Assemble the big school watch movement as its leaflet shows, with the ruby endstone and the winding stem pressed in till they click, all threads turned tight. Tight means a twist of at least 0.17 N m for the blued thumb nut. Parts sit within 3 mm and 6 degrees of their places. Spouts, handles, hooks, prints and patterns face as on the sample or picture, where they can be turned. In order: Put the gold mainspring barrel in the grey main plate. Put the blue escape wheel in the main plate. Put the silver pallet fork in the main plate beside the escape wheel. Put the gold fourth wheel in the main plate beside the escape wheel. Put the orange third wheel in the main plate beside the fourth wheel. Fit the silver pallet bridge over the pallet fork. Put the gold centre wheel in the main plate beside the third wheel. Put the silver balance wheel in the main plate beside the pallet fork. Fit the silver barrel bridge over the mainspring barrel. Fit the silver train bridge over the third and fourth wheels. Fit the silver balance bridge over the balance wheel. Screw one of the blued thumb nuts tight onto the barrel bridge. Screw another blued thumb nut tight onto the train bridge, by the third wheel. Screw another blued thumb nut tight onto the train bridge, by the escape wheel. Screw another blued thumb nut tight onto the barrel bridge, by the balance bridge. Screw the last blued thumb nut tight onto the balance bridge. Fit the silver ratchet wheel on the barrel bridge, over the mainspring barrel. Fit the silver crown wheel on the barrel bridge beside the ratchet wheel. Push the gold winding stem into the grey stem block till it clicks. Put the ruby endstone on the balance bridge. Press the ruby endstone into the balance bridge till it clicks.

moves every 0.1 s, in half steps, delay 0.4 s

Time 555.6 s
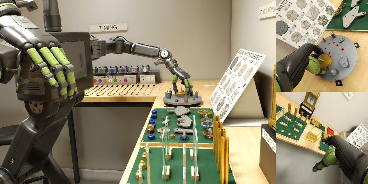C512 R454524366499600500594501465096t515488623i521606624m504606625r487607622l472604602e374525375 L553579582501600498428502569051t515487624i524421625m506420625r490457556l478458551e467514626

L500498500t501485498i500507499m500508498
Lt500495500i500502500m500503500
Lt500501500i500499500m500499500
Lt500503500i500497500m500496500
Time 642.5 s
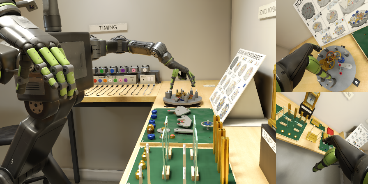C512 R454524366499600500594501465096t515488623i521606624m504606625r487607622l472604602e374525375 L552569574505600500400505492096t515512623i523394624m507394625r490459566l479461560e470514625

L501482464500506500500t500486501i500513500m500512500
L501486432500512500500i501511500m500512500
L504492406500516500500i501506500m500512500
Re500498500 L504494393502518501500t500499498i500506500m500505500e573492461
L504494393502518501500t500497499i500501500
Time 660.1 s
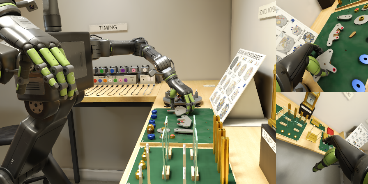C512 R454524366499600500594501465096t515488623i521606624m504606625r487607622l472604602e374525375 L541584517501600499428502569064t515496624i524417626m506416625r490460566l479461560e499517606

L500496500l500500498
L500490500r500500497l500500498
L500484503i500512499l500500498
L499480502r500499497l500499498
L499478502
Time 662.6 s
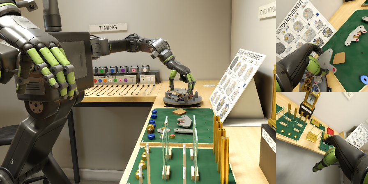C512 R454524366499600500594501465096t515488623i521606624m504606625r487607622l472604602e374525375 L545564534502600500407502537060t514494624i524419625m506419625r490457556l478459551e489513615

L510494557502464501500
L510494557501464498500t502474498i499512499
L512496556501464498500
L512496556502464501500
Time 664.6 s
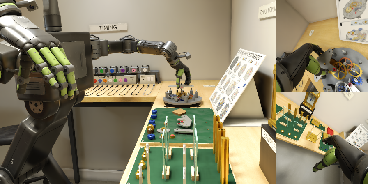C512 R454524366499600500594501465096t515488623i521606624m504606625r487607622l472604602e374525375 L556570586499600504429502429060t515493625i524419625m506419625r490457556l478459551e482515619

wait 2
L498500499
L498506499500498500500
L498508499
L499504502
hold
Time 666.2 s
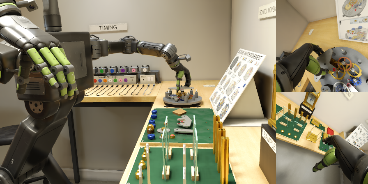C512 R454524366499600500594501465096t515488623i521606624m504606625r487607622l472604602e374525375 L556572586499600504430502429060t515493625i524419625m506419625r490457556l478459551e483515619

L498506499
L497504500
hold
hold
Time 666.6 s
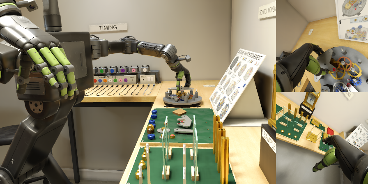C512 R454524366499600500594501465096t515488623i521606624m504606625r487607622l472604602e374525375 L556573586499600504430502429060t515493625i524418625m506419625r490457556l478459551e483515619

hold
L498498499t500487499i499506499m500506499
Lt501500500i500501500m500501500
Lt500502500i500498500m500498500
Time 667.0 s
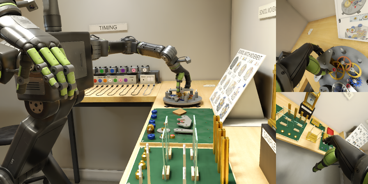C512 R454524366499600500594501465096t515488623i521606624m504606625r487607622l472604602e374525375 L556574586499600504430502429060t515493625i524418625m506419625r490457556l478459551e483515619

Lt500504500i500496500m500496500
hold
hold
L499494502t500498500i500496500m500496500r500502504l500500503
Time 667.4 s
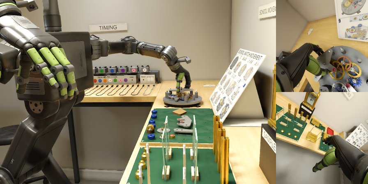C512 R454524366499600500594501465096t515488623i521606624m504606625r487607622l472604602e374525375 L556575586499600504430502429063t515495625i524417625m506417625r490457556l478459551e483515619

L499486502l500501503
L499476502r500502507l501502506
L499464502r500500504l500501504
L499462502r500500504l500500503
L500472500l500500502
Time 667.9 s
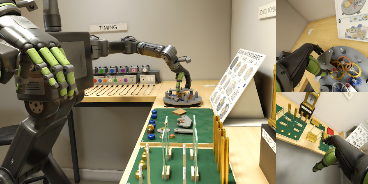C512 R454524366499600500594501465096t515488623i521606624m504606625r487607622l472604602e374525375 L556574586498600504430502429069t515497625i524412625m506413625r490458558l478459552e483515619

L500484500r500500502
Lr500500502
Ll501500501
Lr500501501
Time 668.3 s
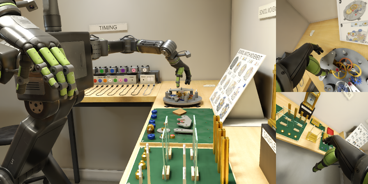C512 R454524366499600500594501465096t515488623i521606624m504606625r487607622l472604602e374525375 L556566586499600504430502429070t515496625i524411625m506411625r490459564l478460558e482514619

L497498500
hold
hold
L496498479500504500500t500496500i500505500m500505500
L492496455500510500500
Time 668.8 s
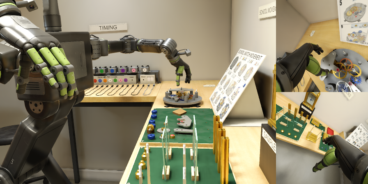C512 R454524366499600500594501465096t515488623i521606624m504606625r487607622l472604602e374525375 L556566586498600504430502429069t515496625i524411625m506411625r490459566l479460559e482514619

L490496436500514500500t500496500i500505500m500505500
L488496423498516499500t500496500i500505500m500505500
L486496409498518499500t500496500
L483496401498520499500t500496500e547498464
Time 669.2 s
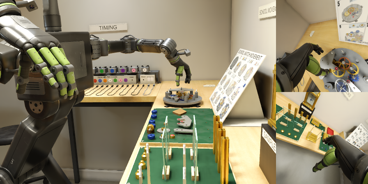C512 R454524366499600500594501465096t515488623i521606624m504606625r487607622l472604602e374525375 L555566581499600504427502431063t515493625i524415625m506415625r490460566l479460559e484514618

L482496398498522499500t500498500e550496458
L483498397499522502500t501491499i500505500m500505499r500500498l500500499e552500452
L483500397499522502500t500497500i500502500m500502500r499500500l500501500e553502448
L482502395498522499500t500501500i500499500m500499500r500500501e552498442
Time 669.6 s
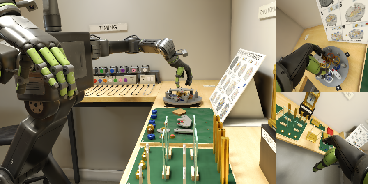C512 R454524366499600500594501465096t515488623i521606624m504606625r487607622l472604602e374525375 L552565564500600504420502440055t515489625i524419625m506419625r490460566l479460559e490515614

L482504398498520499500r500500501l500500501e550502435
L482504398497522500500t500502500e546508434
L482506398497522500500e543508432
L484510399498522499500e540506422
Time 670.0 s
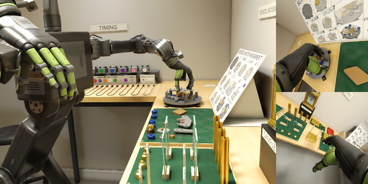C512 R454525366499600500594501465096t515488623i521606624m504606625r487607622l472604602e374525375 L549565541501600503411502454046t515484624i524422625m506422625r490460565l479461559e501515604

L484514399498522499500e536510421
L484516399498522499500e530510424
L483518401498522499500e526510421
L483516404498520499500e520510424
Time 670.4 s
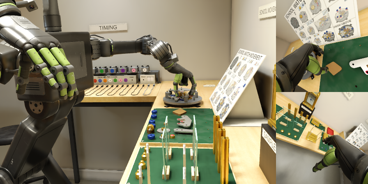C512 R454524366499600500594501465096t515488623i521606624m504606625r487607622l472604602e374525375 L545567516501600502404502471052t515486624i524420625m506420625r490460566l479461559e514516585

L484520412497518500500e514516429
L488520426497516500500e509512438
L493522458498510499500
L496522486
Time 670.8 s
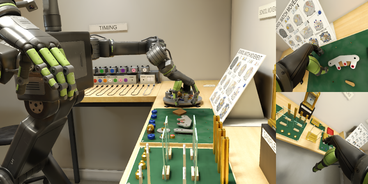C512 R454525366499600500594501465096t515488623i521606624m504606625r487607622l472604602e374525375 L541571493502600501401502487052t515486624i524420625m506420625r490460566l479461559e519518567

L498512499
hold
hold
hold
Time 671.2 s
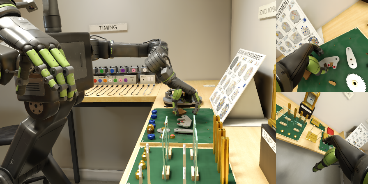C512 R454525365499600500594501465096t515488623i521606624m504606625r487607622l472604602e374525375 L540576482502600500400502495052t515486624i524420625m506420625r490460566l479461559e521521559

hold
L499500504
hold
hold
hold
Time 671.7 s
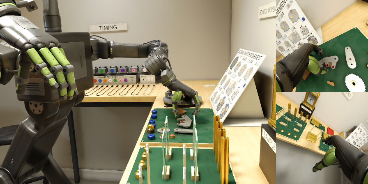C512 R454524366499600500594501465096t515488623i521606624m504606625r487607622l472604602e374525375 L540577482502600500400502495052t515486624i524420625m506420625r490460566l479461559e521521558

L499512504
L499528504
L499530504
L497522503
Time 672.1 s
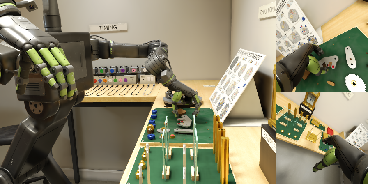C512 R454524366499600500594501465096t515488623i521606624m504606625r487607622l472604602e374525375 L540577482502600500400502495052t515486624i524420625m506420625r490460566l479461559e521522559

L499512502
L499504502500502500500
hold
hold
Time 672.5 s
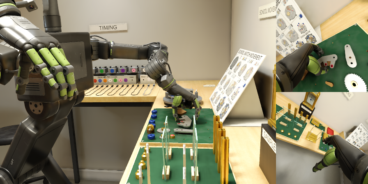C512 R454525366499600500594501465096t515488623i521606624m504606625r487607622l472604602e374525375 L540583483502600500400502495052t515486624i524420625m506420625r490460566l479461559e520525559

Lt500494500i500505500m500505500
hold
Li500505500m500505500
Lt500501500i500505500m500501500
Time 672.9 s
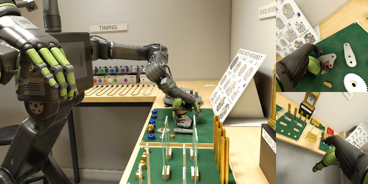C512 R454524366499600500594501465096t515488623i521606624m504606625r487607622l472604602e374525375 L540584483502600500400502496052t515486624i524420625m506420625r490460566l479461559e520525559

Lt500501500i500505500m500499500
Li500505500
Li500505500
Lt501487498i499505499m500506499r500500499l500500499
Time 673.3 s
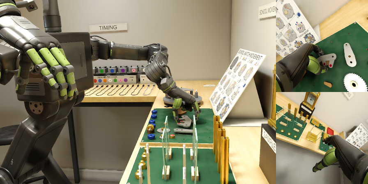C512 R454524366499600500594501465096t515488623i521606624m504606625r487607622l472604602e374525375 L540584483502600500400502496043t515482625i524425625m506424625r490460566l479461559e520525559

Lt502473494i499511497m500513497r500500497l500500497
Lt503463489i498516495m500517495l501500497
Lt503466489i498517495r500500497
Lt503465488i498519494m499518494r500500497l501499498
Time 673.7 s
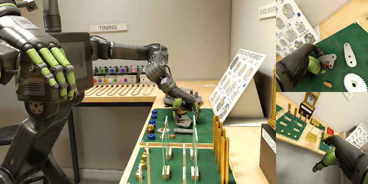C512 R454524366499600500594501465096t515488623i521606624m504606625r487607622l472604602e374525375 L540584483502600500400502496043t515484625i524430626m506423625r490460566l479461559e520525559

Ll501499498
L500492503r500500497l500500498
L500486503r500500497l500500498
L500482503
L497480503i497518495r500499497l500499498
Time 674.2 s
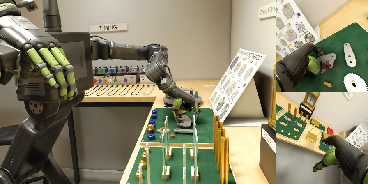C512 R454524366499600500594501465096t515488623i521606624m504606625r487607622l472604602e374525375 L539584483502600500400502496037t515480624i525430625m506425625r490460561l479460555e520525559

L497478503
L499480502
L499486502r500499499l500499499
L499494502
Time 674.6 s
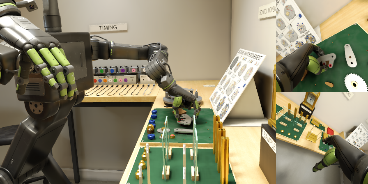C512 R454524366499600500594501465096t515488623i521606624m504606625r487607622l472604602e374525375 L540581483502600500400502496037t515480624i525430625m506425625r490460558l479460553e520524559

hold
Lr499498499
hold
hold
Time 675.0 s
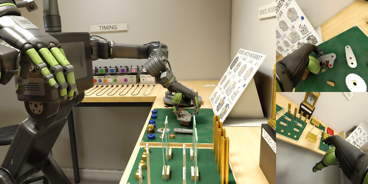C512 R454524366499600500594501465096t515488623i521606624m504606625r487607622l472604602e374525375 L540579483502600500400502496037t515480624i524430625m505425625r490459557l478459552e520523559

L501484511500502500500
L505470525500506500500e499476527
L513462554500512500500e492470561
L520462583500518500500e480474597
L525462600500522500500e468476613
L525460603500524500500e456478614
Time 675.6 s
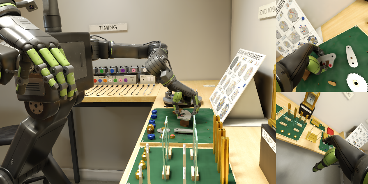C512 R454525365499600500594501465096t515488623i521606624m504606625r487607622l472604602e374525375 L540577484502600500400502497037t515480624i524430625m505425625r490457556l478458551e520522560

L525464603500524500500e446484611
L525468603501524498500e438486605
L525474603501524498500e432492597
L525482605502524501500e428496589
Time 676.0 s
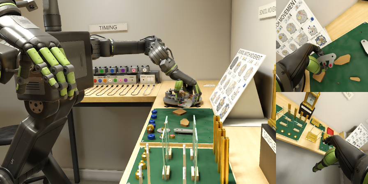C512 R454524366499600500594501465096t515488623i521606624m504606625r487607622l472604602e374525375 L546568504502600500401502513037t515480624i524430625m505425625r490457556l478458551e513515585

L527490607502524501500e427498577
L528494608501526498500
L527498607501526498500
L526502604501524498500
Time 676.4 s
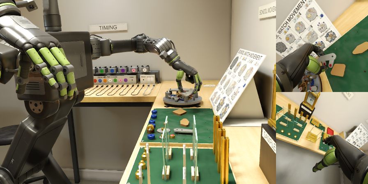C512 R454524366499600500594501465096t515488623i521606624m504606625r487607622l472604602e374525375 L551563526502600501405502531037t515480624i524430625m505425625r490457556l478458551e499514607

L521512589501522498500
L516524569501518498500
L508528540
L504526514
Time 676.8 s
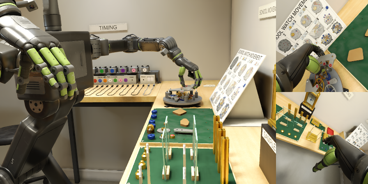C512 R454524366499600500594501465096t515488623i521606624m504606625r487607622l472604602e374525376 L558563550502600501412502548037t515480624i524430625m505425625r490457556l478458551e484514618

L500514500
L498504499502502501500
hold
hold
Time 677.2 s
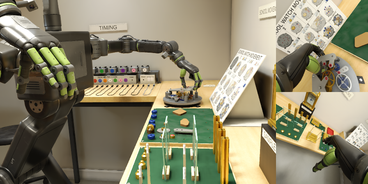C512 R454524366499600500594501465096t515488623i521606624m504606625r487607622l472604602e374525376 L560569559503600501417502555037t515480624i524430625m505425625r490457556l478458551e480514621

hold
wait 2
L497498497
hold
hold
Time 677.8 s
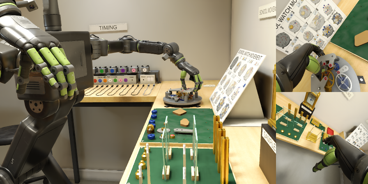C512 R454524366499600500594501465096t515488623i521606624m504606625r487607622l472604602e374525375 L560570559502600502417501556037t515480624i524430625m505425625r490457556l478458551e480514620

Lt502465488i497519494m501518494
hold
L499500502
L499504502
L499506502
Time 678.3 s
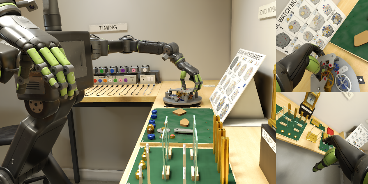C512 R454524366499600500594501465096t515488623i521606624m504606625r487607622l472604602e374525375 L560570559502600502417501556037t515480624i524430625m505425625r490457556l478458551e480514620

L500506500
L500504500
hold
hold
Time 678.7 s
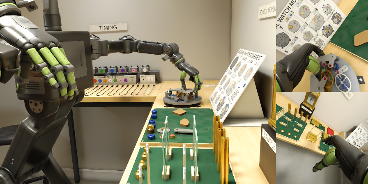C512 R454524366499600500594501465096t515488623i521606624m504606625r487607622l472604602e374525375 L560571559502600502417501556037t514480624i523430625m507425625r490457556l478458551e480515620

hold
hold
hold
L500498500500498500500
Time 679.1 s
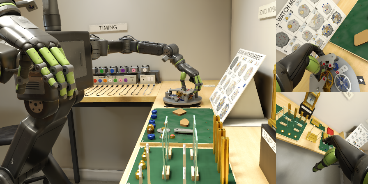C512 R453524366499600500594501465096t515488623i521606624m504606625r487607622l472604602e374525375 L560572559502600502417501556037t514480624i523430625m507425625r490457556l478458551e481515620

L500498500500496500500
L501498498500496500500t505465488m499518494
L501498498500496500500
L500498500
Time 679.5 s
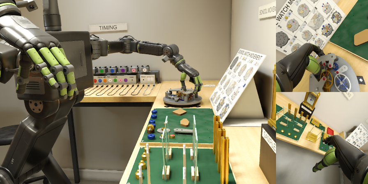C512 R454524366499600500594501465096t515488623i521606624m504606625r487607622l472604602e374525375 L560572559502600502417501555037t514480624i523430625m507425625r490457556l478458551e481515620

L497498500501502498500
hold
hold
hold
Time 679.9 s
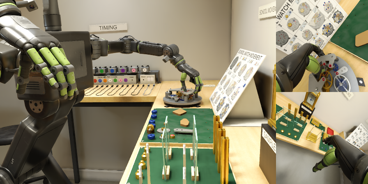C512 R454524366499600500594501465096t515488623i521606624m504606625r487607622l472604602e374525376 L560573559502600502415501553037t515480624i523430625m507425625r490457556l478458551e481515620

L499500502
L499502502
L499504502
L498506499
L498506499
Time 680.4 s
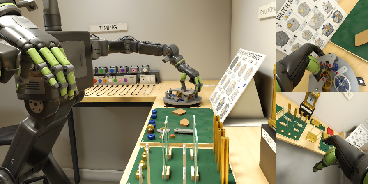C512 R454524366499600500594501465096t515488623i521606624m504606625r487607622l472604602e374525375 L560573559502600502416501554037t515480624i523430625m507425625r490457556l478458551e481515620

L499504502
hold
hold
hold
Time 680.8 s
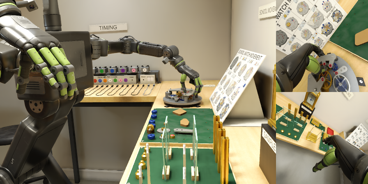C512 R454524366499600500594501465096t515488623i521606624m504606625r487607622l472604602e374525375 L560574559502600502416501554037t515480624i523430625m507425625r490457556l478458551e481515620

L498498499t502481496i499509498m499509498
Lt501500500i500501500m500501500
Lt500502500i500498500m500498500
Lt500504500i500496500m501496500
L499498502t500503500i500495500m500495500
Lm500497500
Lt500502500m500502500r500501502l500501501
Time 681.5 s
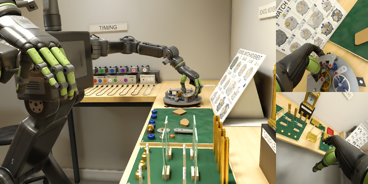C512 R454524366499600500594501465096t515488623i521606624m504606625r487607622l472604602e374525375 L560575559502600502416501554039t515481624i523429625m506425625r490457556l478458551e481515620

Lt500500499i500499500m500503500r500502506l501502505
L500494500t500499500i500499500r500501505l500501503
L499486502r500501503l501502504
L497474500t500499500r500500502l501502503
